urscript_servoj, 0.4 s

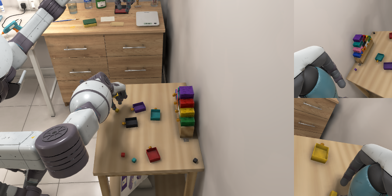R joints 151 23 -110 117 73 -45 55, 635 160 856, 1 0 -100, 63 78 1, 11, tips 21 36 153, 23 80 155, 9 54 93. L joints 151 69 -70 87 106 -95 -10, 685 472 1208, 0 0 -100, -81 59 0, 11, tips 21 -35 153, 23 -80 154, 9 -54 92. Torso joints 238. Base. Camera 744 -831 1834, 3 72 -69, 100 -5 -1
servoj([2.6321, 0.3976, -1.9154, 2.0472, 1.2710, -0.7840, 0.9530]) # right
rq_move(231) # right
set_thumb([0.021, 0.036, 0.153]) # right
set_index([0.023, 0.080, 0.155]) # right
set_middle([0.009, 0.054, 0.093]) # right
servoj([2.6373, 1.2108, -1.2215, 1.5194, 1.8550, -1.6654, -0.1807]) # left
rq_move(231) # left
set_thumb([0.021, -0.035, 0.153]) # left
set_index([0.023, -0.080, 0.154]) # left
set_middle([0.009, -0.054, 0.092]) # left
set_torso([0.238])
set_base([0.000, 0.000, 0.0000])

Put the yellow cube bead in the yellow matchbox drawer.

servoj([2.6170, 0.3950, -1.9183, 2.0457, 1.2616, -0.7807, 0.9567]) # right
rq_move(230) # right
set_thumb([0.021, 0.036, 0.154]) # right
set_middle([0.008, 0.054, 0.092]) # right
set_base([0.000, 0.000, 0.0002])
